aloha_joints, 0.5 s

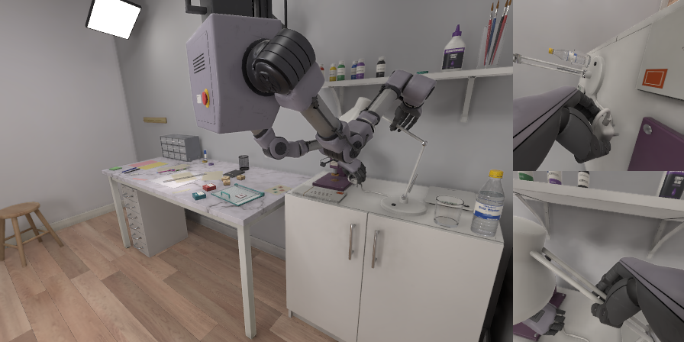R joints 44 -14 87 23 -87 3, 663 -31 1132, 0 51 -86, 93 32 19, 2, tips 12 36 123, 21 57 126, 5 49 123, -11 56 123, -32 66 109. L joints 33 -4 62 34 -63 -102, 674 145 856, 56 5 -83, -10 100 0, 31, tips 14 -23 124, 22 -69 126, 5 -69 126, -12 -61 122, -31 -62 110. Torso joints 594. Base. Camera -261 -704 1270, 40 87 -28, 90 -43 -5
[0.577, -0.063, 1.084, 0.602, -1.092, -1.784, 0.32, 0.014, -0.023, 0.124, 0.022, -0.069, 0.126, 0.005, -0.069, 0.126, -0.012, -0.061, 0.122, -0.031, -0.062, 0.110, 0.775, -0.250, 1.514, 0.395, -1.518, 0.048, 0.02, 0.012, 0.036, 0.123, 0.021, 0.057, 0.126, 0.005, 0.049, 0.123, -0.011, 0.056, 0.123, -0.032, 0.066, 0.109, 0.594, 0.000, 0.000, 0.000]

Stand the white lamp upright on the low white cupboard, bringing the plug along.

[0.577, -0.064, 1.086, 0.601, -1.092, -1.783, 0.17, 0.016, -0.039, 0.120, 0.021, -0.059, 0.123, 0.005, -0.062, 0.124, -0.012, -0.061, 0.122, -0.032, -0.062, 0.110, 0.779, -0.249, 1.510, 0.390, -1.525, 0.049, 0.17, 0.013, 0.027, 0.123, 0.022, 0.066, 0.125, 0.005, 0.063, 0.124, -0.012, 0.064, 0.122, -0.034, 0.074, 0.109, 0.594, 0.000, 0.000, 0.000]
